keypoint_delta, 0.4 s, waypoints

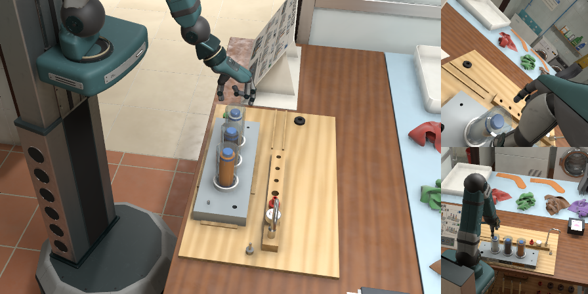R 68 884 1204, 0 100 0, 98 0 -22, 46, tips 15 5 124, 15 89 125, 6 43 74. Base. Camera 1096, 2 66 75, 100 -3 0

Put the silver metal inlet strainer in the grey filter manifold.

R499486500510500497490500502t500511500i500488500m500500500 B500500500
